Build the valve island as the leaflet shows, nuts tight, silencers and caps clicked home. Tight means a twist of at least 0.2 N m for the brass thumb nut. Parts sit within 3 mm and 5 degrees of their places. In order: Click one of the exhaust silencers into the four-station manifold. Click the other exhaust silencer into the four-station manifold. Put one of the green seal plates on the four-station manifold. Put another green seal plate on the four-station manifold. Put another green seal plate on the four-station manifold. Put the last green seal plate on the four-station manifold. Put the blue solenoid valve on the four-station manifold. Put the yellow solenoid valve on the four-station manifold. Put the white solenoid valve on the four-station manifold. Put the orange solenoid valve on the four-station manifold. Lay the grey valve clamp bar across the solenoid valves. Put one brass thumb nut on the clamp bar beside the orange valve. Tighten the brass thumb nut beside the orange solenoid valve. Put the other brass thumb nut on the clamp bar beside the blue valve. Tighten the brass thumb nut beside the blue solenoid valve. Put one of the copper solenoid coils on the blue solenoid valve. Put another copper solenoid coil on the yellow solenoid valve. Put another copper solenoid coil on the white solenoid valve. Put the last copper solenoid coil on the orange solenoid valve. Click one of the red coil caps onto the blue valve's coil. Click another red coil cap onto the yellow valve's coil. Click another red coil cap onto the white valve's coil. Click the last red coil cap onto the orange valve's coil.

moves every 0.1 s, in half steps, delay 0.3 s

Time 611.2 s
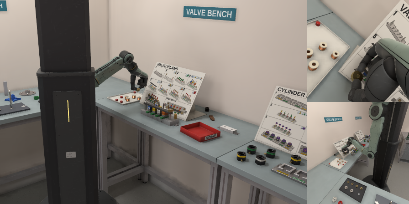C517 R480637729500600501563499578010t522535629i524575631m508554576r487551567e394613666

R537500406498472500500
R534508419498474500500
R522520442496478501500
R513522466496486501500
R506512489
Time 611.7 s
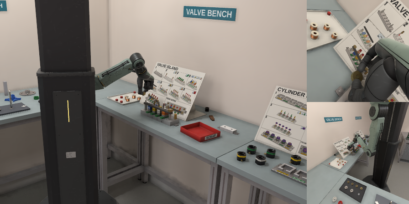C517 R490637703501600502540498592010t522535629i524575631m508554576r487551567e404612664

hold
hold
hold
R500500500490500502500
R500500502483500506500
